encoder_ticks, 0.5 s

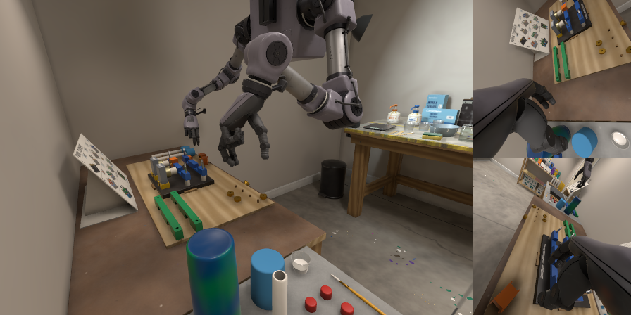R joints -29 57 111 85 -53 -68, 287 -394 162, 1 -1 -100, 35 94 0, 56, tips 15 11 124, 24 82 126, 5 83 125, -11 40 66, -27 38 59. L joints 9 20 119 31 -103 -49, 449 342 298, 4 37 -93, -52 80 30, 65, tips 15 -7 125, 24 -86 125, 5 -87 125, -11 -40 66, -27 -37 60. Torso joints 796. Base. Camera 728 750 466, -49 -81 -32, -85 53 -5
1714,2696,3309,3014,1441,1272,56,15,11,124,24,82,126,5,83,125,-11,40,66,-27,38,59,2145,2280,3398,2404,879,1491,65,15,-7,125,24,-86,125,5,-87,125,-11,-40,66,-27,-37,60,796,0,0,2048

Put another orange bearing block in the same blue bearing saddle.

1634,2643,3229,3025,1564,1230,57,15,11,124,23,83,126,5,82,125,-11,40,66,-27,38,59,2146,2276,3398,2399,878,1488,65,15,-7,124,24,-86,126,5,-88,125,-11,-40,65,-27,-37,60,796,0,0,2048
